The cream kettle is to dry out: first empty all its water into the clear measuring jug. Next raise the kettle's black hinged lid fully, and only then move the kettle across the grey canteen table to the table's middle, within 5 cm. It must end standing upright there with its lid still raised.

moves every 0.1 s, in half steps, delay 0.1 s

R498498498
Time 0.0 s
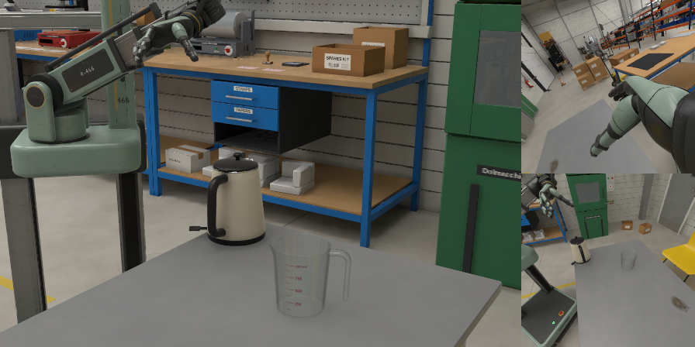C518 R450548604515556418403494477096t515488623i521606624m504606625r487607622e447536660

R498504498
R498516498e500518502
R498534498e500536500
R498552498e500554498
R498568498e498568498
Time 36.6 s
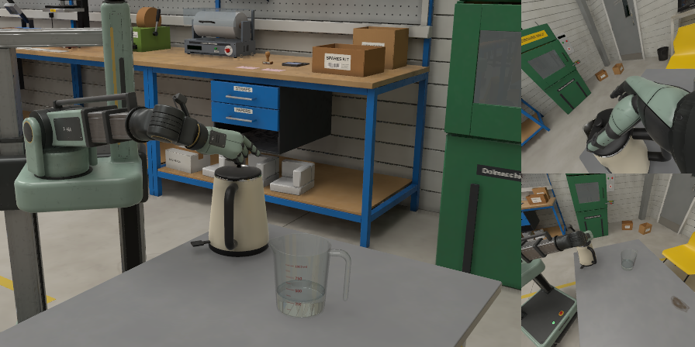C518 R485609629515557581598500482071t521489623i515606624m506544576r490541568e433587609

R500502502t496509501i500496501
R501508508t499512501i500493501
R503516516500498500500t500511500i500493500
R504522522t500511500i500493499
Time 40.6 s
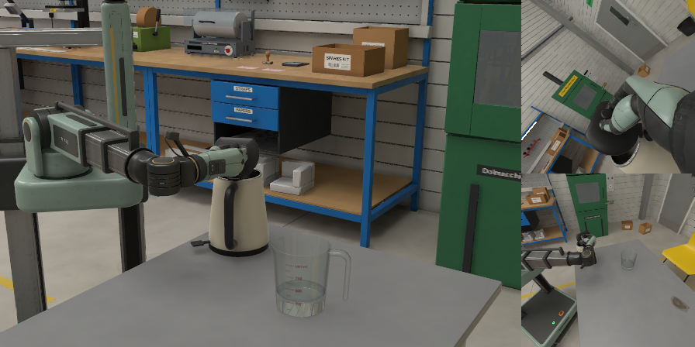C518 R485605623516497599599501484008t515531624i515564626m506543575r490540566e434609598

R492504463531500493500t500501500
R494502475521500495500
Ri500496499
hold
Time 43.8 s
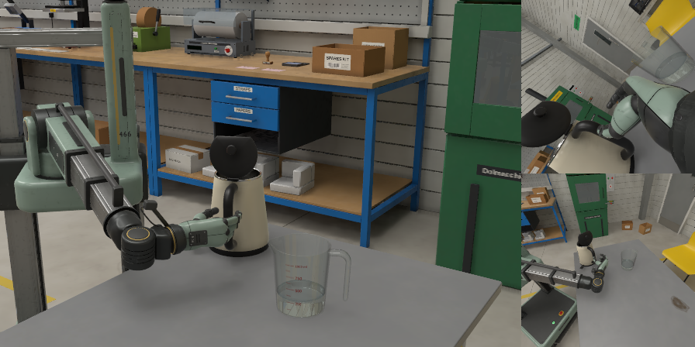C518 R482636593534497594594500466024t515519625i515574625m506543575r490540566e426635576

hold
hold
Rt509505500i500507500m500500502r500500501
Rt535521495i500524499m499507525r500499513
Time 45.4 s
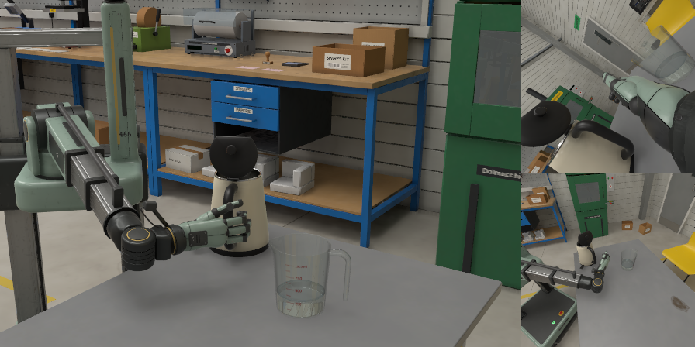C518 R482636594534497594594500466000t561598579i523583606m505589614r486588610e426636576

Rt503498501r500494498
hold
R501502516
R502506540
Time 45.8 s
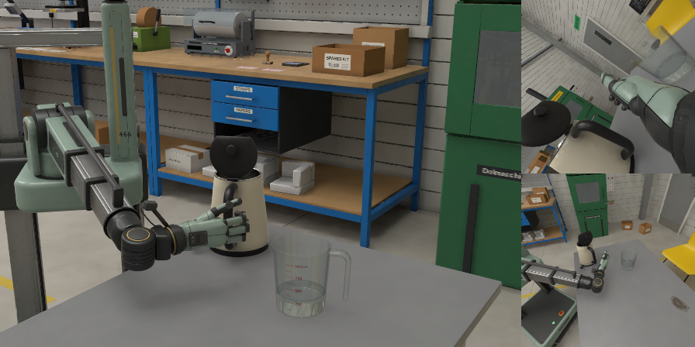C518 R482636594534497594594500466000t564596580i523581605m505584611r487578606e426636576

R503508570498498500500
R501510591
R497510594
R492508588
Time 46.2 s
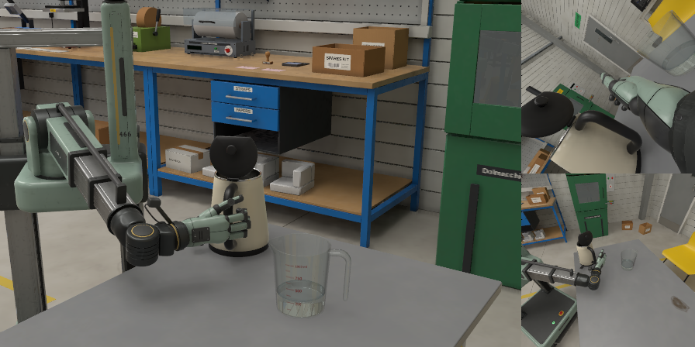C518 R482637603533497594594500467000t564596580i523581605m505584611r486578606e426636584

R489504571
R489500555
R490500540
R490498528
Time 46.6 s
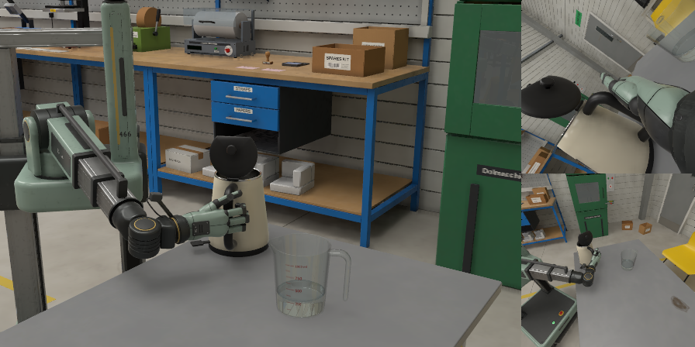C518 R481638614533497594594500467000t564596580i523581605m505584611r486578606e424637595

hold
R495498507
hold
hold
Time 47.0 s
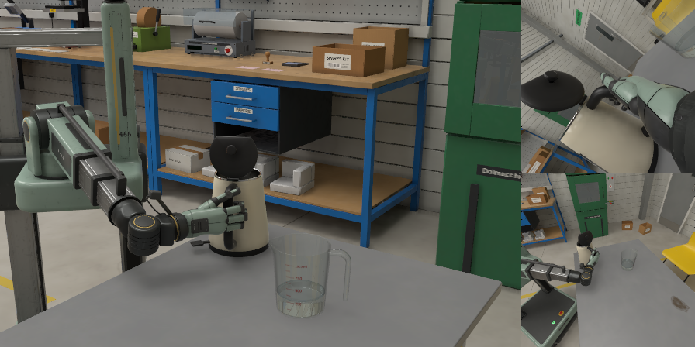C518 R480638617533497594594500467000t564596580i523581605m505584611r486578606e423636598

Ri500496499m500497499r500497498
Ri499488493m500487493r501488493
Ri499487493m500486492r501487492
Ri499488492m500487491r501488491
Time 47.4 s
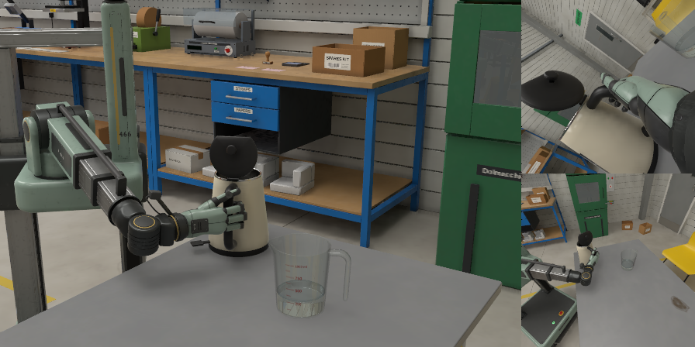C518 R480638617533497594594500467000t564596580i523572601m505575607r487570601e423637598

Ri500490491m500489490r501489490
Ri500491490m500490490r500491490
Ri500500501m500491489r500492489
Ri500503504m500493489r500501502
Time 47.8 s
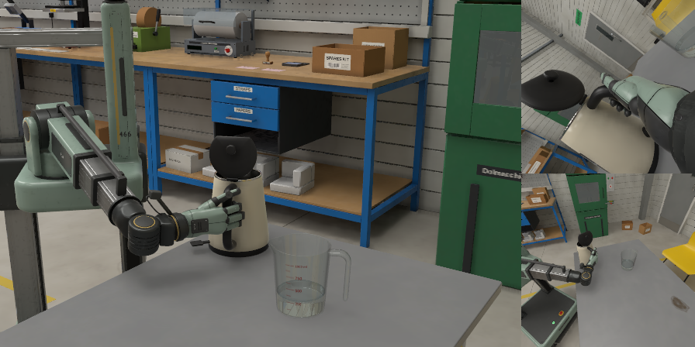C518 R480638617533498594594500467000t564596580i522560590m504561594r488557589e423637599

Rm501494488
Ri500499498m500497496r500499499
Rt499501500m500499499r500498498
Rt498501499i500497497m500499498r500498497
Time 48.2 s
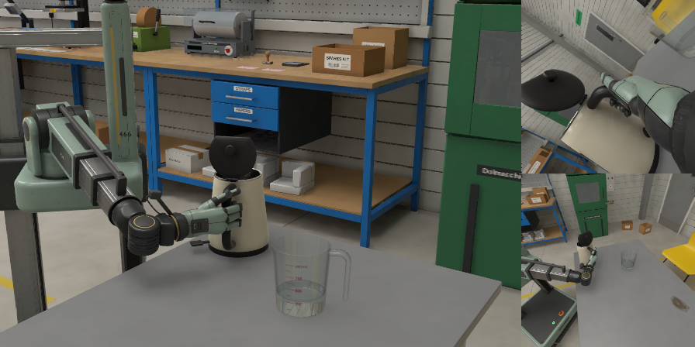C518 R480638617533498594594500467000t564596580i522562593m505554584r488556588e423637599

Ri500496496r500498497
Rt499500500i500496495m500498496r500497496
Rt496502499i500496495m500498496r500497496
R502498500504500499500t495502499i500497495m500498495r500498496
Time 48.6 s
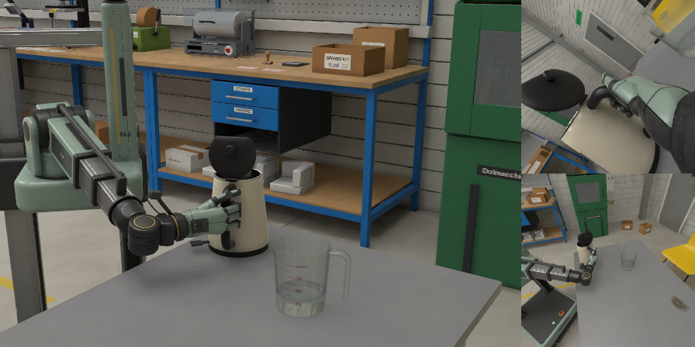C518 R480638617533498594594500467000t563597579i522558588m505552581r488553585e423636598

R504496501508500501500i500497496m500499495r500498496
R508494501512500500500i500497496m500499495r500498496
R512492502516500501500t501499501i500497496m500499495r500498496
R514492502518500501500t504498501i500498496r500498496
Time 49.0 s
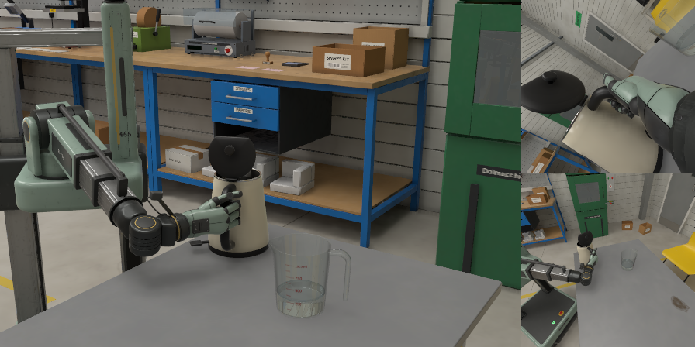C518 R481638618533495594594501467000t558598578i522554585m505550577r488552580e424637599

R515490504518500501500t506497501i500498496m500499495r500499496
R515490504518500501500t504498501i500498496r500499496
R515490504518500501500i500498496m500500496r500499496
R512488502516500501500t497502500i500498496m500500496r500499496
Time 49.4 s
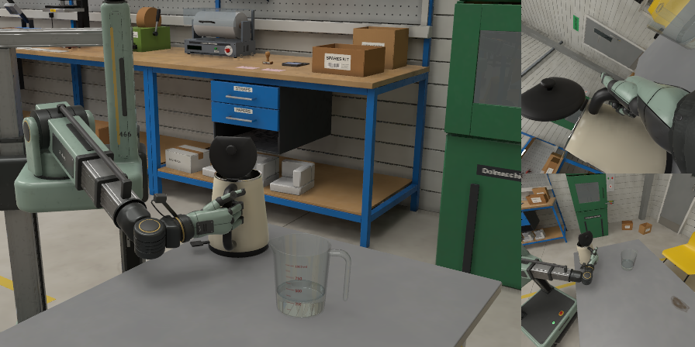C518 R483636618533486593594504467000t564596579i522550581m505546572r488550575e426639600

R509484503514500502500t494503499i500498496m500500496
R504476501i500498495m500500496r500499497
R500466502t496502499m500500496r500499497
R498456500t496501499i500499495m500500496r500499497
